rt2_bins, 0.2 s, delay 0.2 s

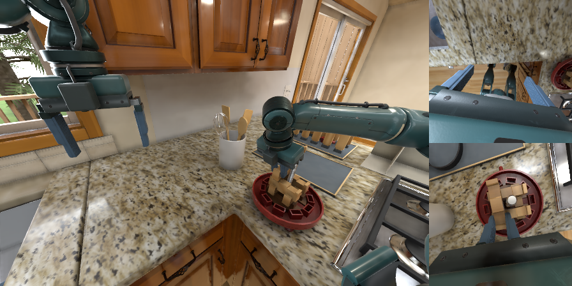R 385 -330 146, 10 -35 -93, -96 -29 1, 21. L 408 85 301, 0 0 -100, 0 -100 0, 110. Base. Camera 116 -29 435, 83 -28 -48, -31 -95 0

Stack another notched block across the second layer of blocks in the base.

0 128 128 122 128 128 128 229 128 128 128 128 128 128 0 128 128 128
